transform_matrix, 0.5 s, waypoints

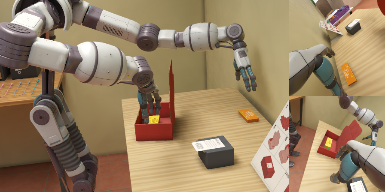R 425 -378 190, 1 0 -100, 34 94 1, 68, tips 21 14 153, 30 102 155, 6 102 155. L 884 -36 166, 10 1 -99, -12 99 -1, 119, tips 22 26 145, 30 -142 146, 5 -143 147. Base. Camera 446 -1862 823, -2 94 -35, 100 -1 -8
right matrix: -0.941 0.339 0.013 0.425 0.339 0.941 0.001 -0.378 -0.012 0.005 -1.000 0.190; gripper: 0.068; thumb: 0.021 0.014 0.153; index: 0.030 0.102 0.155; middle: 0.006 0.102 0.155
left matrix: -0.988 -0.116 0.100 0.884 -0.116 0.993 0.006 -0.036 -0.100 -0.005 -0.995 0.166; gripper: 0.119; thumb: 0.022 0.026 0.145; index: 0.030 -0.142 0.146; middle: 0.005 -0.143 0.147
base: 0.000 0.000 0.000

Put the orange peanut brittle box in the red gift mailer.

right matrix: -0.941 0.339 0.014 0.425 0.339 0.941 0.003 -0.378 -0.012 0.008 -1.000 0.191; thumb: 0.021 0.013 0.153
left matrix: -0.986 -0.120 0.112 0.893 -0.120 0.993 0.012 -0.065 -0.113 -0.001 -0.994 0.167; thumb: 0.021 0.026 0.144; index: 0.030 -0.141 0.146
